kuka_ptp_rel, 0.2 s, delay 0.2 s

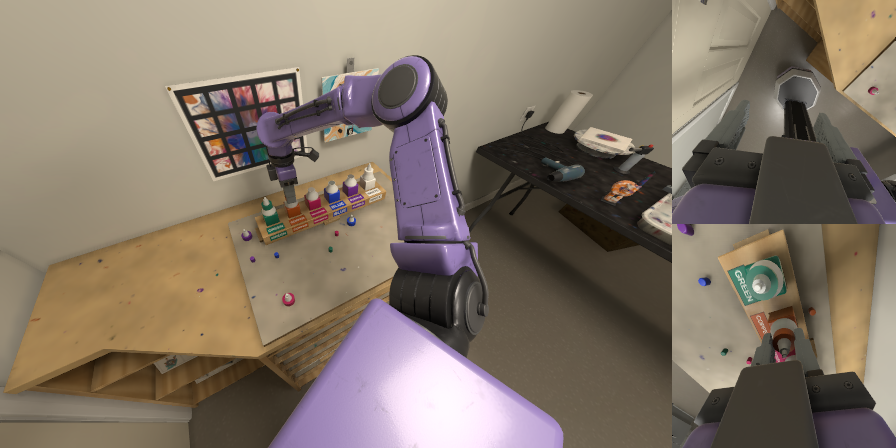R joints 142 38 12 86 -21 -75 -31, 544 -395 1010, 0 0 -100, 86 -51 0, 31. L joints 156 52 62 114 -1 -125 101, 360 201 1229, 0 0 -100, 0 -100 0, 94. Torso joints 765. Base. Head -52 48. Camera 98 -62 1479, 41 -52 -75, -79 -62 0

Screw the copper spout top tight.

R: PTP_REL {A1 0.03, A2 -4.88, A3 -4.92, A4 -0.25, A5 7.27, A6 2.28, A7 18.14}
R: GRIP(0.2)
